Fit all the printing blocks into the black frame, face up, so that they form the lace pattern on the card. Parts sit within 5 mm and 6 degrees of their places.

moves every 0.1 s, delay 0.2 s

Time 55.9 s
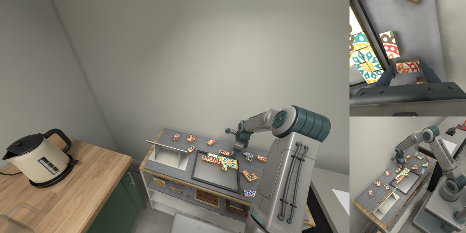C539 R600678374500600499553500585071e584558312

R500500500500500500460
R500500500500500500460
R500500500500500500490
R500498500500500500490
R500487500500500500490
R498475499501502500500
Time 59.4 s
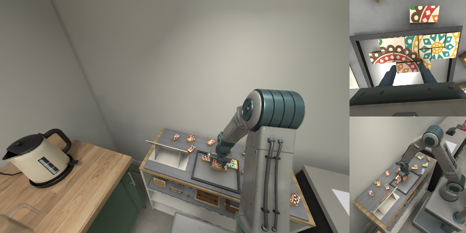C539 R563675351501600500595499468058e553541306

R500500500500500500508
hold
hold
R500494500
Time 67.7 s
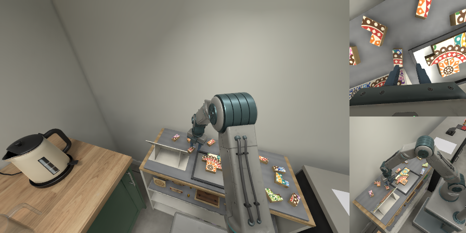C539 R532667379501600499578499438042e534548314

R499505502
hold
R500499500
hold
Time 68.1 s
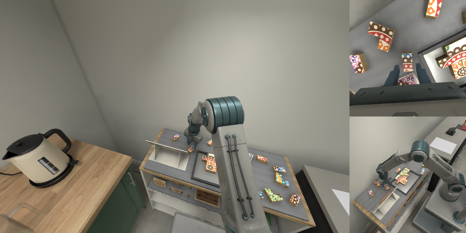C539 R529670384501600500574499433042e531553318

R500500500
R500502500
R500508500
R500515500
R500517500
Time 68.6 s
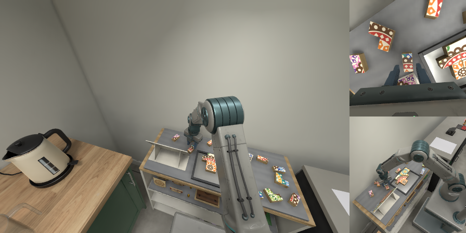C539 R529671384501600500575499433042e531553318

R500515500
R500508500
hold
hold
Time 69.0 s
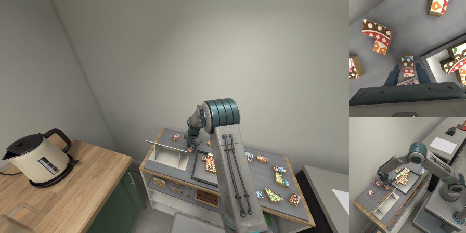C539 R529677384501600500575499433042e531556321

R500500500500500500460
hold
hold
hold
R500498499
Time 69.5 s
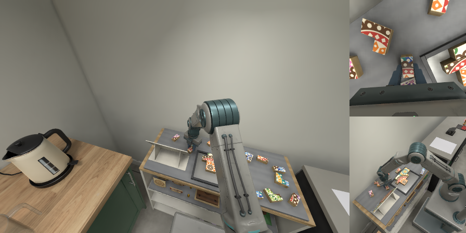C539 R529677384501600500575499433028e531556321

R500488499
R502475498500501500500
R510462490500507500500
R519458480500515500500
R530470468500525500500
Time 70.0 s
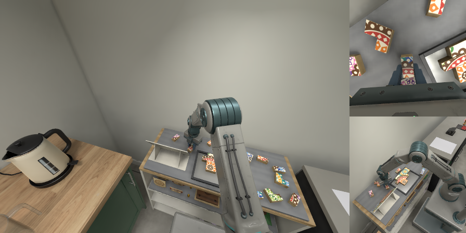C539 R529672383501600500574499433028e531553318

R538488459500533500500
R543498455499536500500
R544499454499537500500
R544500454500537500500
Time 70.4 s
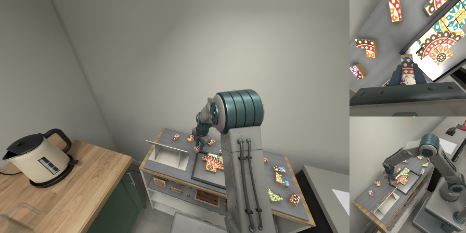C539 R541660371501600500548500412028e534541306

R542501454500536500500
R538507459500532500500
R532513466499526499500
R521517479499517499500
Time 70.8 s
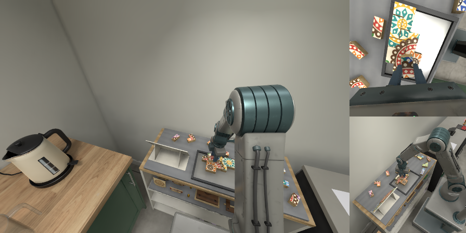C539 R559660351500600500495500400028e539534297

R509517490500508500500
R503511497
hold
hold
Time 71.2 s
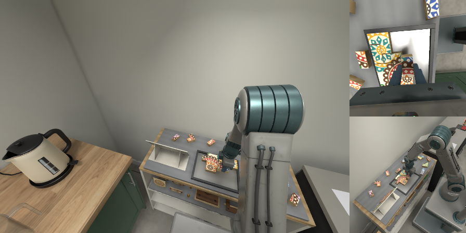C539 R568667341501600500468500405028e543535298

hold
R500504500
R499507500
R500508500
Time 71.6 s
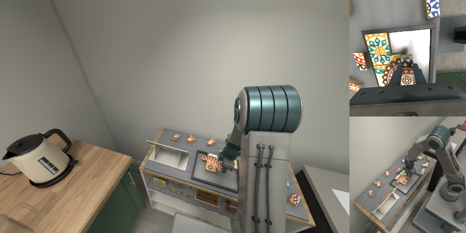C539 R568668341501600500468500405028e543535299

R500508500
R500509501
R499509502
R499509502
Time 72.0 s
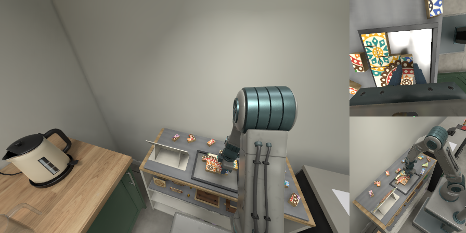C539 R568671341501600500468500405028e544537301

R500508501
R501505500
R500502500
hold
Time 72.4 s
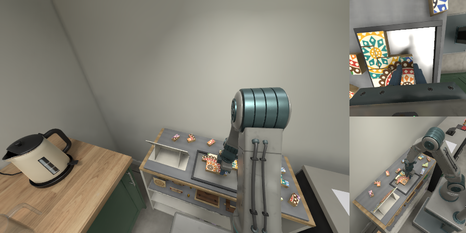C539 R568675341501600500468500405028e545539304

hold
R500500500499500500510
R500500499499501500508
R500498500500500500500
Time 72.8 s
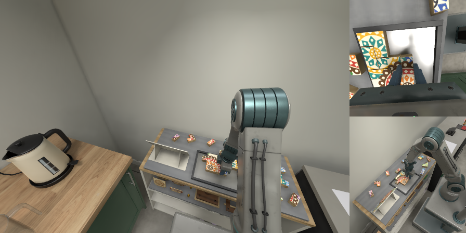C539 R568675341501600500468500405031e545539305

R502487500
R507475499500497500535
R525473495500488500500
R545479492500479500500
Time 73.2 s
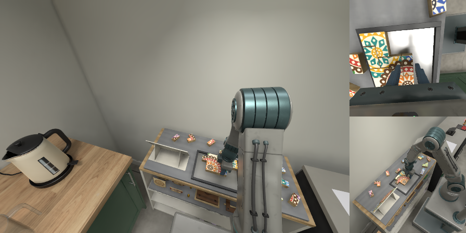C539 R568672341501600499469500405036e544538303

R559489490500473500500
R563496490500470500500
R564500489500470500500
R565500489500470500500
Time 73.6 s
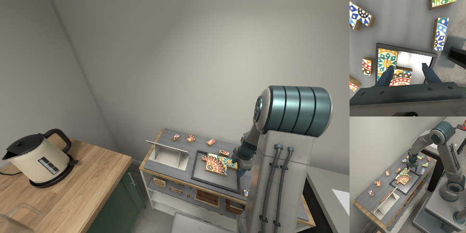C539 R588664338501600500500500400071e553534296

R565500489500469500500
R564500489500469500500
R564500489500469500500
R563500489500469500500
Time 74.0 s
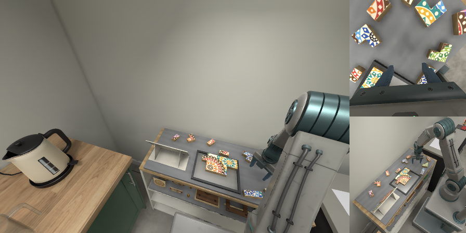C539 R615664332500600500544500410071e571537295

R558504490500472499500
R551508491500476499500
R534512495500484500500
R518514497500491500500
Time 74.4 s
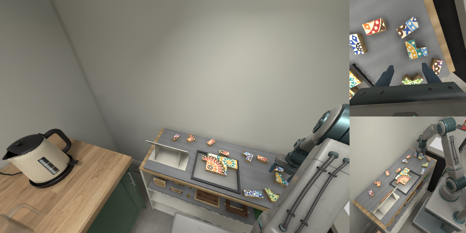C539 R641666327500600499577499436071e588544291

R506510500
R501504500
hold
hold
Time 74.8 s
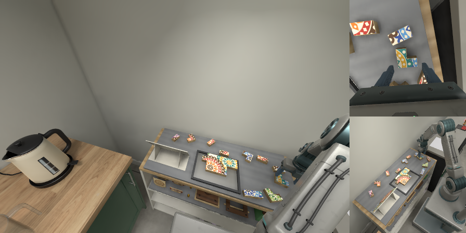C539 R648670326500600499584499446071e596549291

R499508500
R500516500
R500519500
R500514500
R499508499
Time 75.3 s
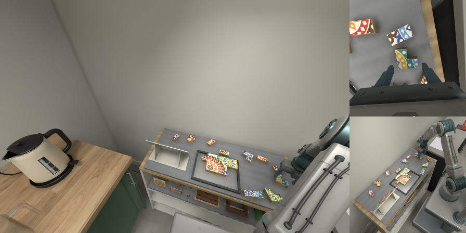C539 R648673326500600499584499446071e598551292

hold
hold
hold
hold
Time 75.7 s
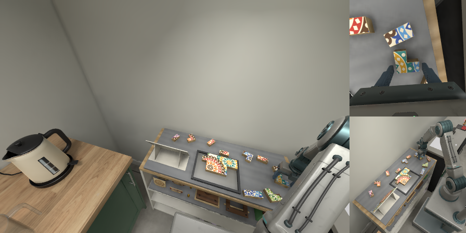C539 R648678326500600499584499446071e599553293

R500500500500500500460
R500500500500500500460
R500500500500500500460
R500500500500500500490
R500498500500500500490
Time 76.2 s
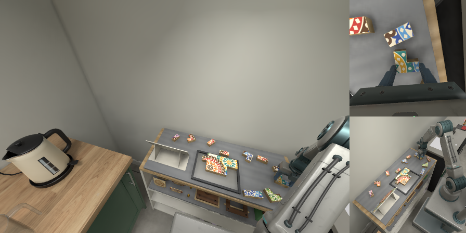C539 R648677326500600499584499446059e599553293

R500488500500500500490
R498475501
R488462503501506500500
R475457505500514500500
R458469508500523500500
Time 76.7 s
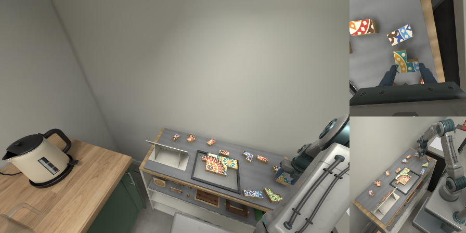C539 R647670326500600499584499445059e597550292

R445487511500530500500
R440497512500534500500
R439499512500534501500
R439500512500534501500
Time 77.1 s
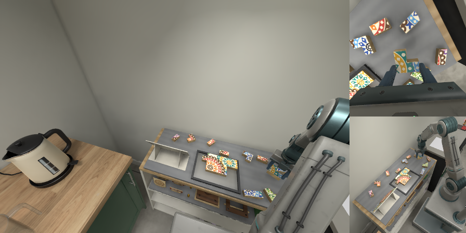C539 R628660330501600500558499419059e581539290

R439500512500535501500
R439500512500535501500
R440501512500534500500
R447508510500530500500
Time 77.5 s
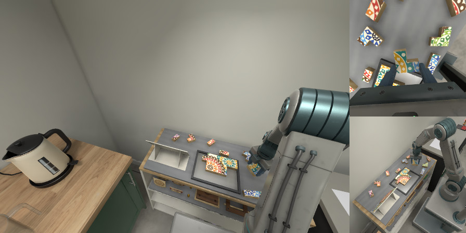C539 R602660336500600500511500401059e565535293

R456514508500524501500
R473518505500515501500
R488518503500507500500
R497511501
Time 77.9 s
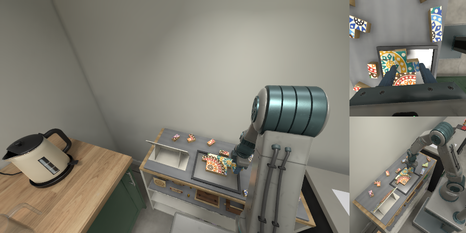C539 R581664340500600500472500404059e551534296

R500504500500501500500
hold
hold
R500503500
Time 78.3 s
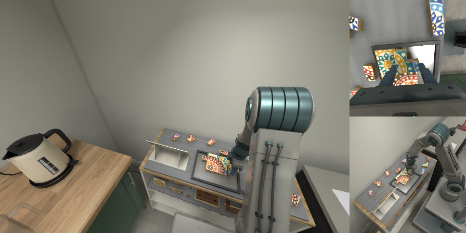C539 R580668341500600500468500405059e550536300

R500506500
R500508500
R500508500
R499507501
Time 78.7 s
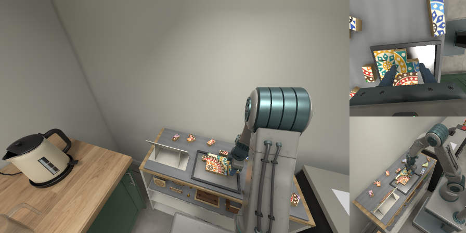C539 R580670341500600500468500405059e551537301

R499507501
R499506501
R500506501
R501506501
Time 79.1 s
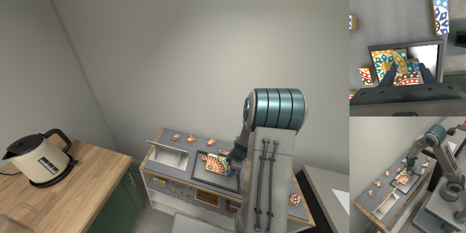C539 R579673341500600500468500405059e551539303

R501506501
hold
hold
hold
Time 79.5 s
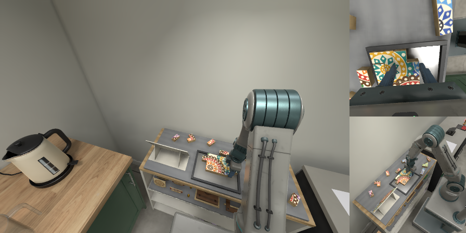C539 R580675341500600500468500405059e552540305

R500500500500500500510
R500500500500500500508
hold
hold
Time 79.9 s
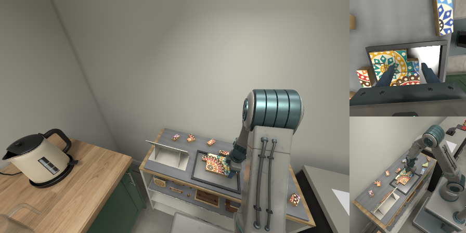C539 R580675341500600500468500405069e552541306

R501493500
R502482500500499500500
R513475504500492500505
R532477511500480500500
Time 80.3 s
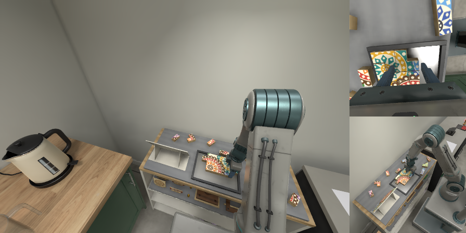C539 R580673341500600500468500405067e552540305

R549485517500470500500
R556494520500465500500
R558498520500463500500
R559500520500462500500
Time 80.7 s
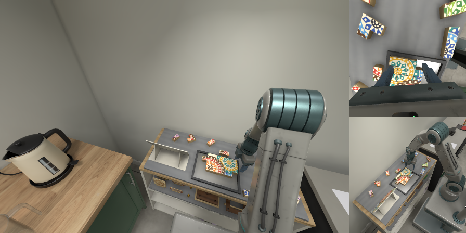C539 R595665346500600500500500400072e558538301

R560500520500462500500
R559500521500462500500
R556502520501464499500
R550505517501468499500
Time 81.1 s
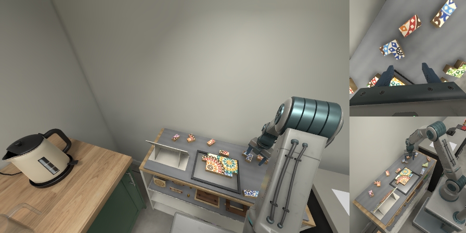C539 R620665355500600499553499415072e575546304

R538509513500475500500
R523513509500485500500
R511512504501493499500
hold
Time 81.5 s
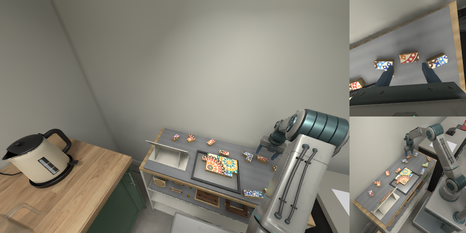C539 R639668361500600499583500444072e590557306

hold
R499500500500500500500
hold
R500505500
R500513500
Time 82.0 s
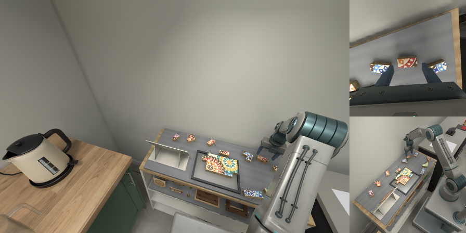C539 R641670362501600500585499448072e593560307

R500519500
R500519501
R500512500
R500505500
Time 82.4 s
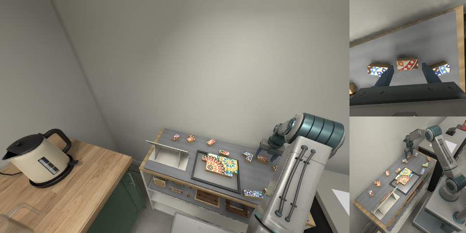C539 R641675362501600500585499448072e594563309

hold
hold
R500500500500500500460
R500500500500500500460
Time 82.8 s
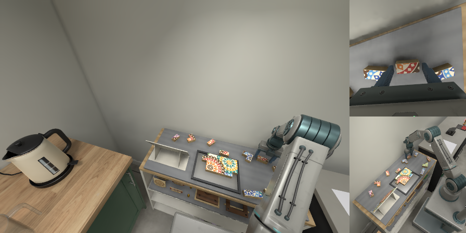C539 R641678362501600500585499448072e595565310

R500500500500500500460
R500500500500500500490
R500493500500500500490
R500480500500500500490
R493466498
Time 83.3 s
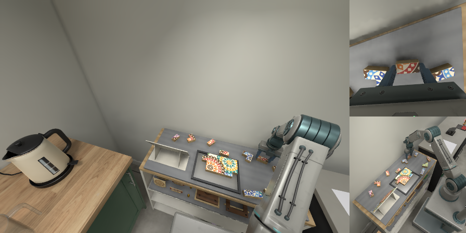C539 R641678362501600500585499448058e595565310

R481457493500499500500
R465461488500497500500
R450477483499496500500
R441493481499495500500
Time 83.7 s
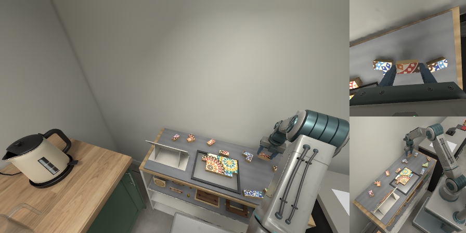C539 R637666361501600500585499448058e590556305

R438499480499495501500
R438500480500495501500
R439500480500495500500
R439500480500495500500
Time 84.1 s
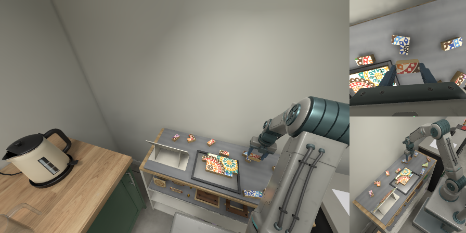C539 R614660353501600500589499454058e577542298

R439500480499495501500
R439500479499495501500
R439500480500495500500
R443504481500496500500
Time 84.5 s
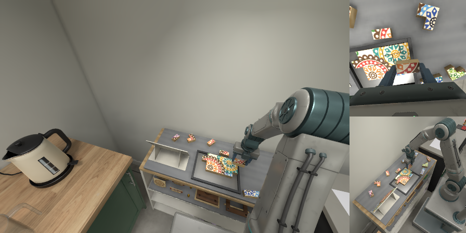C539 R588660345501600500592499460058e564534293

R450512484500496501500
R465519489500497501500
R481521494
R493516497
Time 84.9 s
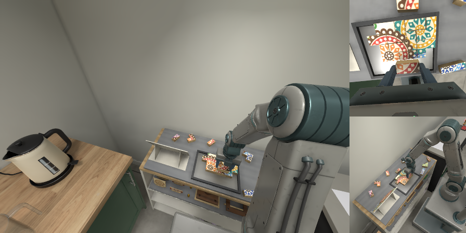C539 R564662338501600500594499466058e554530289

hold
hold
hold
hold
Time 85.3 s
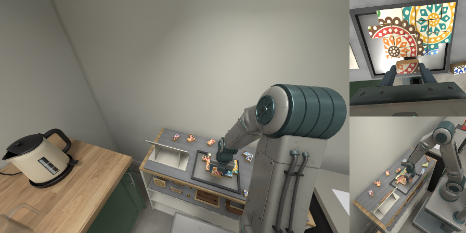C539 R558669336500600500595500467058e552533293

R500504501
R500507501
R500508501
R500508500
